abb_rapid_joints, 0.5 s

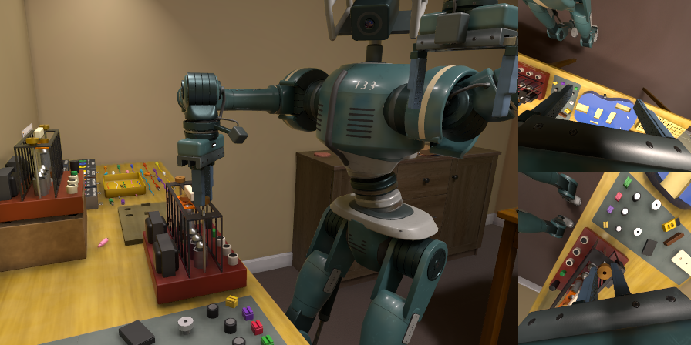R joints 89 16 -83 87 -91 97 -58, 470 -23 205, -1 0 -100, 78 62 0, 24. L joints 23 126 11 123 -42 99 -148, 252 332 408, 0 0 -100, 0 100 0, 110. Torso joints 419. Base. Camera 767 612 437, -54 -80 -25, -83 56 2
T_ROB_R: MoveAbsJ [89.2,16.5,-82.8,87.2,-90.8,96.9,-57.9], vmax, fine, tool0;
T_ROB_R: g_MoveTo 23.8;
T_ROB_L: MoveAbsJ [23.0,125.9,10.7,122.6,-41.9,98.5,-147.6], vmax, fine, tool0;
T_ROB_L: g_MoveTo 110.0;
Set_torso [418.9];
Set_base [0.0,0.0,0.0];

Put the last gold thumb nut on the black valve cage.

T_ROB_R: MoveAbsJ [87.9,16.8,-83.6,87.6,-91.9,95.7,-57.9], vmax, fine, tool0;
T_ROB_R: g_MoveTo 0.0;
